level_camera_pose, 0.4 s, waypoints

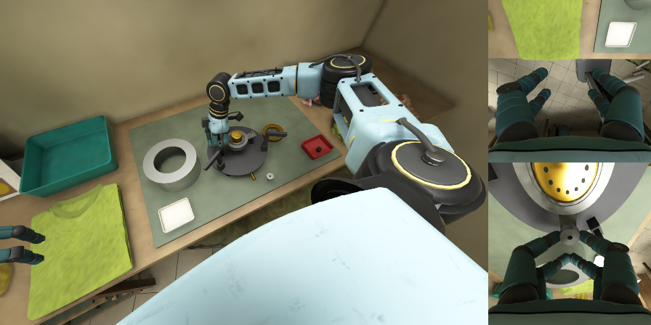R -106 535 401, -19 97 -17, 43 -7 -90, 21, tips 18 -18 130, 19 19 131, -19 5 126, -19 -5 125. L -407 350 11, 2 100 1, 89 -3 46, 62, tips 19 39 131, 19 -39 131, -19 -39 131, -19 39 131. Base. Head -34 59. Camera 664, 0 86 51, 100 0 0
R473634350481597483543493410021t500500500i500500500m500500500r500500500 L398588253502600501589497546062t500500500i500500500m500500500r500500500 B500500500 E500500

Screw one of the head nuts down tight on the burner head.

R474634354482598507446496416006t500518493i500473488m500490495r500510495
